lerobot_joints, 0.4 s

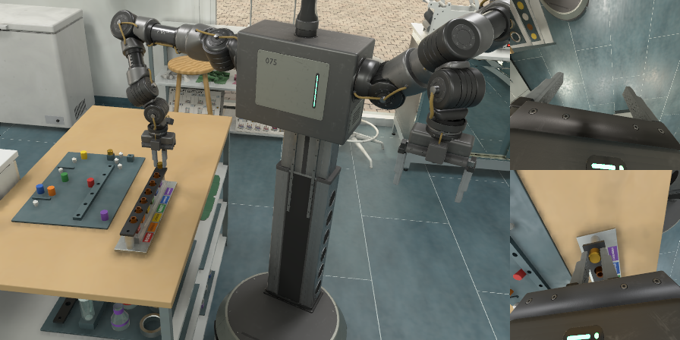R joints 56 97 -114 136 -40 -35 90, 142 -473 99, 0 0 -100, -37 93 0, 21. L joints -21 137 25 110 -69 39 137, 435 437 481, 0 0 -100, 0 100 0, 110. Torso joints 851. Base. Camera 1307 474 990, -77 -37 -52, -46 89 4
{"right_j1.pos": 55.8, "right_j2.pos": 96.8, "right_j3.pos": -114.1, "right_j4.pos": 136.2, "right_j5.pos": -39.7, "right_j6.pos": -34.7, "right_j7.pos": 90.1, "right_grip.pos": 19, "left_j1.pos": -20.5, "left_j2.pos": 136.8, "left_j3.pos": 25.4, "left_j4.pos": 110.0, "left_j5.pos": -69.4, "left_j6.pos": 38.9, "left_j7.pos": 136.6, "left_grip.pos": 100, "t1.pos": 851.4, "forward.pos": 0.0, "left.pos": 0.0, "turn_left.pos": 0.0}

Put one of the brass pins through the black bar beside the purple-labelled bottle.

{"right_j1.pos": 54.7, "right_j2.pos": 95.2, "right_j3.pos": -115.7, "right_j4.pos": 134.2, "right_j5.pos": -36.3, "right_j6.pos": -34.9, "right_j7.pos": 88.3, "right_grip.pos": 11, "left_j1.pos": -20.6, "left_j2.pos": 137.1, "left_j3.pos": 25.6, "left_j4.pos": 110.0, "left_j5.pos": -69.4, "left_j6.pos": 39.0, "left_j7.pos": 136.8, "left_grip.pos": 100, "t1.pos": 851.1, "forward.pos": 0.0, "left.pos": 0.0, "turn_left.pos": 0.0}
